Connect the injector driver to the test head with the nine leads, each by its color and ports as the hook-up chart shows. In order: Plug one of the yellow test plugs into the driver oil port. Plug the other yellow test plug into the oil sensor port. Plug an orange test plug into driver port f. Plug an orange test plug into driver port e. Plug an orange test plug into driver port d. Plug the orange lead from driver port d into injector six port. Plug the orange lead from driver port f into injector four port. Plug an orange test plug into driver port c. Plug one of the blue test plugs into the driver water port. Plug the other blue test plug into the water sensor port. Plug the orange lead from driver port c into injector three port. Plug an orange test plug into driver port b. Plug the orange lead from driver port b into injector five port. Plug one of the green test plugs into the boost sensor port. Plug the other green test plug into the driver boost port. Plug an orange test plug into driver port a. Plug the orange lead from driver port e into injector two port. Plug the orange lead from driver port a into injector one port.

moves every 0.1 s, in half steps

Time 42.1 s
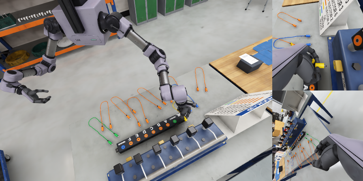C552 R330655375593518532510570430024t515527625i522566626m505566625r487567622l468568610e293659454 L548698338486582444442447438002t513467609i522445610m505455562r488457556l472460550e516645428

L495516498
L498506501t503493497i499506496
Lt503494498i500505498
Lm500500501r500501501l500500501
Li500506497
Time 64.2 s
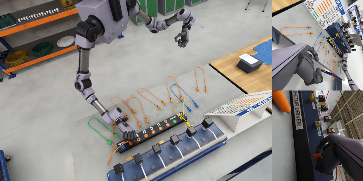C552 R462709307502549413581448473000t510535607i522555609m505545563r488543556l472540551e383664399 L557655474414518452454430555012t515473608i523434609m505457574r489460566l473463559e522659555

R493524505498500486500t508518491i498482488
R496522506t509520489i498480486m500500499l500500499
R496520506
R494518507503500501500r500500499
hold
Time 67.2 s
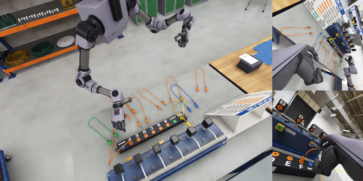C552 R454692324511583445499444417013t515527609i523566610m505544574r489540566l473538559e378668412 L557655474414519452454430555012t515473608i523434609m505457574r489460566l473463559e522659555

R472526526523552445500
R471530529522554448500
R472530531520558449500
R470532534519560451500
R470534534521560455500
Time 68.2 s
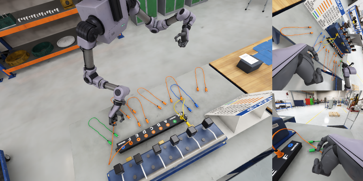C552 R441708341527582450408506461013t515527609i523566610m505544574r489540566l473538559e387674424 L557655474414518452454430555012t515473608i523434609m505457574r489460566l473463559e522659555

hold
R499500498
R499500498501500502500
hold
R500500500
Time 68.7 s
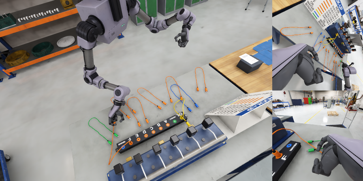C552 R441708341526583450408507462013t515527609i523566610m505544574r489540566l473538559e387674424 L557655474414518452454430555012t515473608i523434609m505457574r489460566l473463559e522659555

B498501501
B491507509
B479516523
B467523536
B462527541
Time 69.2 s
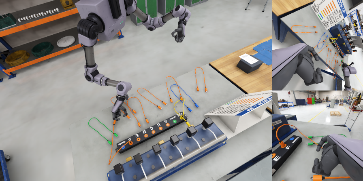C552 R447709353530583453411507455013t515527609i523566610m505544574r489540566l473538559e388674430 L553655495418519446450430551012t515473608i523434609m505457574r489460566l473463559e514659569

B464525539
B474519529
B487509514
hold
hold
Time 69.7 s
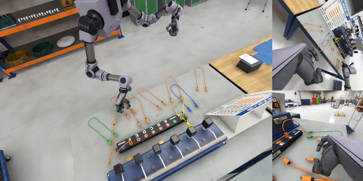C552 R452708364533583455414506449013t515527609i523566610m505544574r489540566l473538559e387674440 L547655513422518440447430548012t515473608i523434609m505457574r489460566l473463559e502659588

hold
hold
hold
hold
R503520490503502501500
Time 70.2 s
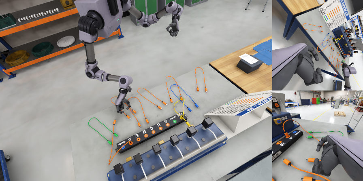C552 R452709364533583455414506449013t515527609i523566610m505544574r489540566l473538559e387674439 L548655513422518440447430548012t515473608i523434609m505457574r489460566l473463559e502659588

R504542483505504502500
R507552480507504501500
R508548482504504500500
R506538487503502501500
R501530493
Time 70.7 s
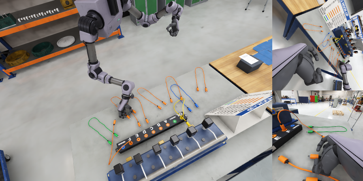C552 R453721360531585457413507452013t515527609i523566610m505544574r489540566l473538559e393675437 L548655513422519440447430548012t515473608i523434609m505457574r489460566l473463559e502659588

R501522497
R500516500
R500510500
hold
R500504500
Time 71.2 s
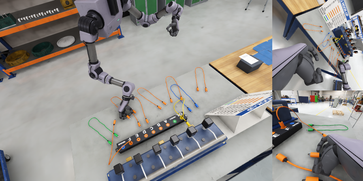C552 R453724359530585458413507452013t515527609i523566610m505544574r489540566l473538559e394675437 L548655513422518440447430548012t515473608i523434609m505457574r489460566l473463559e502659588

hold
Rt500504500i500496500
Rt500505500i499495500
Rt500505500i500495500
Ri500495500
Ri500495500
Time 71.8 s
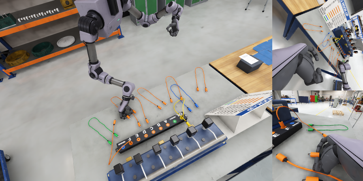C552 R453724359530585458413507452005t516532609i522560610m505544574r489540566l473538559e394675437 L548655513422518440447430548012t515473608i523434609m505457574r489460566l473463559e502659588

Rt500501500i500495500
Rt500502499i500495498
Rt501511495i499488493m500500497r500501498l500500498
Rt503519490i499481487r500500497
Rt503521489i498480486m500500497l500500497
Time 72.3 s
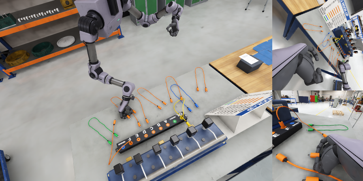C552 R453724359530585458413507452002t515533608i522556609m505544572r489540564l473538558e394675437 L548655513422518440447430548012t515473608i523434609m505457574r489460566l473463559e502659588

Rm500500497r500500497
Rt504521489m500500497r500500497l500500498
Ri499482488m500500497l500500498
Rm500500497r500500497l500500498
Rt505519490i499483489m500500497l500500498
Rm500500497r500501497l500501498
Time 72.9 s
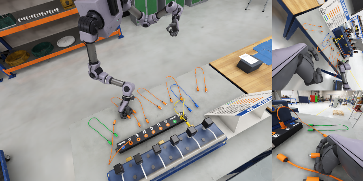C552 R454723359531585457413507452001t514533608i522555609m505544567r489540559l473538554e394675437 L548655513422518440447430548012t515473608i523434609m505457574r489460566l473463559e502659588

R495490504i499484490m500500497l500501498
R492462507502502499500t504518491r500501498l500501498
R494430500499496503500t504516492i499486491m500501498r500501498l500501498
R503406490495480509500t504513494i499488493
R512410476490462519500t505514494m500501499r500501499l500501499
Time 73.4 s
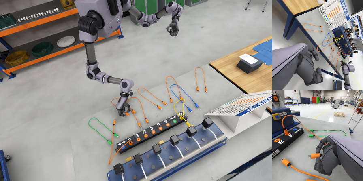C552 R453710359531585458416505447002t513534608i522555609m505545563r488542556l472540551e389674434 L548655513422518440447430548012t515473608i523434609m505457574r489460566l473463559e502659588

R520432464487448531500t505515493i499487492r500501500
R527452455484440541500t504513494i499488493r500501500
R532462452483436544500t504511495i499490494
R532468452480438547500t504512495i499489494
R531474453478440548500t504513494i499488493
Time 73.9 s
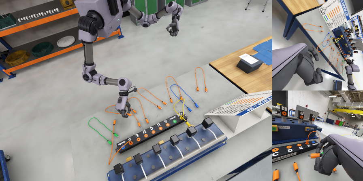C552 R459697348520589460459471414002t513533608i522555609m505545563r488543556l472540551e387670425 L548655513422518440447430548012t515473608i523434609m505457574r489460566l473463559e502659588

R530478456476444548500
R530478456475444551500
R528478456474446554500
R528480456472448554500
R528484458471452555500
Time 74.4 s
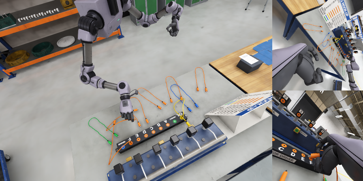C552 R466691336501584446523447418002t513533608i522555609m505545563r488543556l472540551e386666417 L548655513422518440447430548012t515473608i523434609m505457574r489460566l473463559e502659588

R528486458469454556500
R525488460468456554500t504512494i499489493
R524492458468456554500
R522502454466458555500
R522514448464460555500
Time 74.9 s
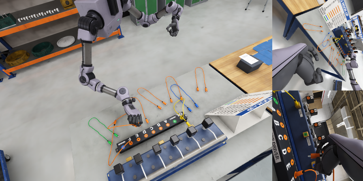C552 R473687324490560421577454455002t513533608i522555609m505545563r488543556l472540551e388663411 L548655513422518440447430548012t515473608i523434609m505457574r489460566l473463559e502659588

R516534448469468547500
R505554455482480529500
R497562467492492512500
R495554483501498502500
R497536493505500496500
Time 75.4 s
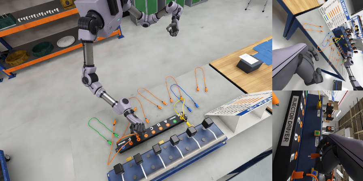C552 R474699313490544411592469474002t513533608i522555609m505545563r488543556l472540551e394662407 L548655513422518440447430548012t515473608i523434609m505457574r489460566l473463559e502659588

R498518496t504511495i499490494
R498508496t503507497i499493497
Rt503506497i500494497
hold
hold
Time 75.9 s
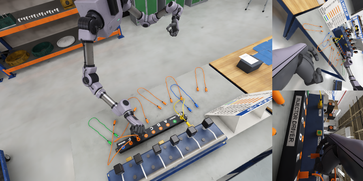C552 R474701312491546411591468474003t513532609i522555610m505545563r488543556l472540551e395662407 L548655513422518440447430548012t515473608i523434609m505457574r489460566l473463559e502659588

hold
R500508500504500498500
R500516500507500495500
R500520500507500495500
R499520498507500495500
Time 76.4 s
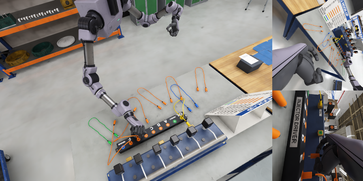C552 R474704312492549413590467473003t513532608i522555609m505545563r488543556l472540551e396662407 L548655513422518440447430548012t515473608i523434609m505457574r489460566l473463559e502659588

R499518498505500496500t502508497
R500514500502500495500t502509496i499493496
R501514502498500490500t502511496i499491495
R498514501497500486500
R494516502497500482500t504512495i499490494
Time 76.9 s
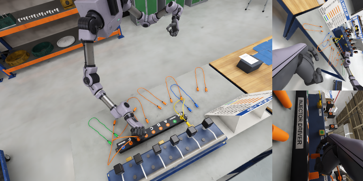C552 R475708312495550413587460472002t512533608i522555609m505545563r488543556l472540551e397662406 L548655513422518440447430548012t515473608i523434609m505457574r489460566l473463559e502659588

R493520503498500479500t505513494i499488493
R493524505498500479500t506515493i499486491
R494524507497500482500t507517492i499484490
R493526509499500487500t508518491i499482488
R493526509500500494500t509520490i499480487
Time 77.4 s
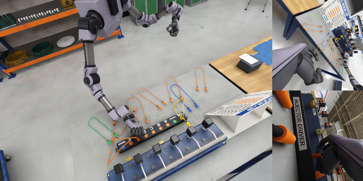C552 R474710312504547412579445474000t509536607i522556609m505545563r488543556l472540551e398662406 L548655512422518440447430548012t515473608i523434609m505457574r489460566l473463559e502659588

R494520507i498480486
hold
Ri498479486
hold
hold
R497508503506500521500t509516491i498481487m500500501r500500501
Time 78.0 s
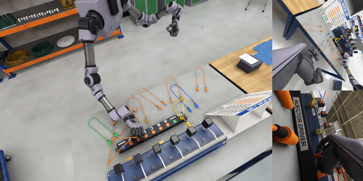C552 R474710312505546411578443474000t508537607i522556610m505545563r488543556l472540551e399662406 L548655512422518440447430548012t515473608i523434609m505457574r489460566l473463559e502659588

R502498499509500539500t506507497i499492494m500499505r500498504l500499503
R502494499507500538500t504495500i501505499m500499509r500498508l501498507
R502494499t503491501i501510500m500501508r500499507l500499506
Rt504491501i501510501m500500506r500499506l500499505
R501496502500498500500t506492501m500499504l500499503
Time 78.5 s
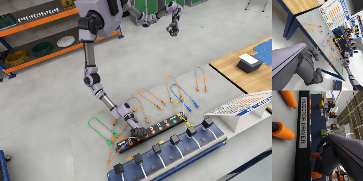C552 R474709312494550414588463472011t512529608i522564609m505545572r489541564l473538558e398662406 L548655513422518440447430548012t515473608i523434609m505457574r489460566l473463559e502659588

R501498502t503498500i500502500r500499502
R500500500500500500500m500500501
Ri500499500
hold
R501492508
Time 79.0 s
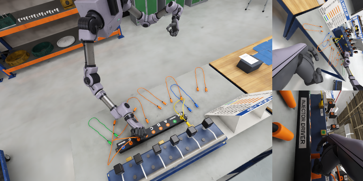C552 R475709312494550414588463472013t515527608i523566610m505544574r489540566l473537560e398662406 L548655513422519440447430548012t515473608i523434609m505457574r489460566l473463559e502659588

R503476518
R505448524
R505414522499500503500
R503406518504510490500
R504424516515526464500
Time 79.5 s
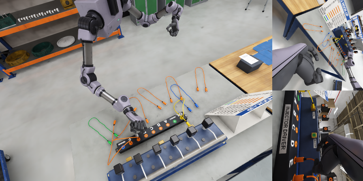C552 R475693317494552415587461470013t515527608i523566610m505544574r489540566l473537560e391662408 L548655513422518440447430548012t515473608i523434609m505457574r489460566l473463559e502659588

R504448516525540445500
R503470514526546437500
R502486514526548436500
R501496519524550436500
R500504522525552438500
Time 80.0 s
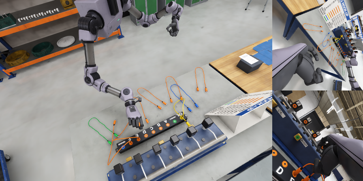C552 R476687323498574432537438431013t515527608i523566610m505544574r489540566l473537560e397666413 L548655513422518440447430548012t515473608i523434609m505457574r489460566l473463559e502659588

R501510523523552439500
R500516526522554437500
R500518528521558440500
R501522530520560442500
R500526532517562446500
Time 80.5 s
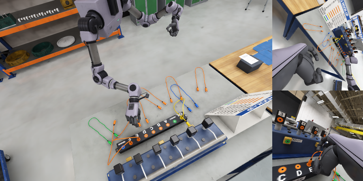C552 R477691330513584447466453418013t515527608i523566610m505544574r489540566l473537560e410671420 L548655513422518440447430548012t515473608i523434609m505457574r489460566l473463559e502659588

R499532535516566448500
R500538537515568451500
R502544538514570455500
R502548542514574460500
R502552542512574465500
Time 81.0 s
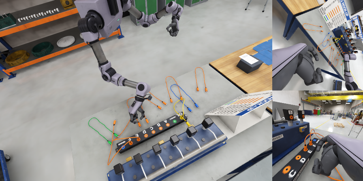C552 R477702341518584449412491454013t515527608i523566610m505544574r489540566l473537560e425672425 L548655513422518440447430548012t515473608i523434609m505457574r489460566l473463559e502659588

R501554540509568475500
R500550532508554482500
R499540524506540489500
R498528516504526494500
R499518509503516497500
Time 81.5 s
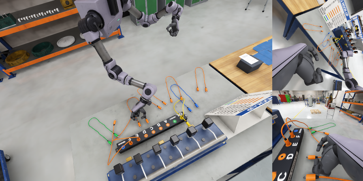C552 R476714348508585448400508497013t515527608i523566610m505544574r489540566l473537560e436670426 L548655513422518440447430548012t515473608i523434609m505457574r489460566l473463559e502659588

R500508504
hold
hold
hold
R492518481501488502500
R486536465501480502500
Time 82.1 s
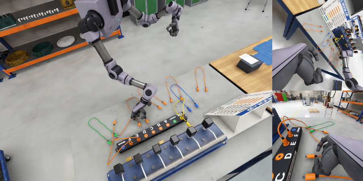C552 R476716348509585448400508496013t515527608i523566610m505544574r489540566l473537560e436669426 L548655513422519440447430548012t515473608i523434609m505457574r489460566l473463559e502659588

R484538472500484500500
R493530488
R500522496
R501516497
R500510500
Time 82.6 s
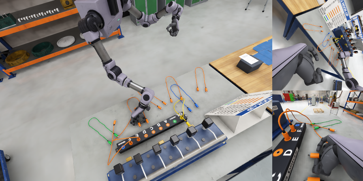C552 R474723344512585449401508490013t515527608i523566610m505544574r489540566l473537560e435669424 L548655513422519440447430548012t515473608i523434609m505457574r489460566l473463559e502659588

R500506500
hold
hold
Rt500501500i500498500
Rt500504500i499495500
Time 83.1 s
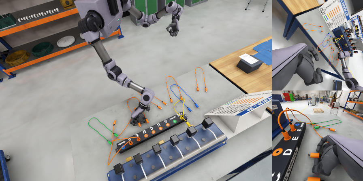C552 R474724343512585450401508489013t515527608i523565610m505544574r489540566l473537560e435669424 L548655513422518440447430548012t515473608i523434609m505457574r489460566l473463559e502659588

hold
Rt500504500i500495500
Ri500495500
Rt500502500i500495500
Rt500500501
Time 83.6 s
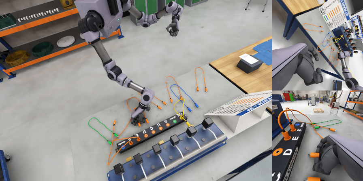C552 R474724343512585450401508489005t516531608i522558610m505544574r489540566l473537560e435669424 L548655513422518440447430548012t515473608i523434609m505457574r489460566l473463559e502659588

Rt501506497i500492495m500500499r500500499l500500499
Rt502515493i499485490m500500497r500500497l500500497
Rt503522489i498480486
Rm500500497r500500497
Rm500500497r500500497l500500498
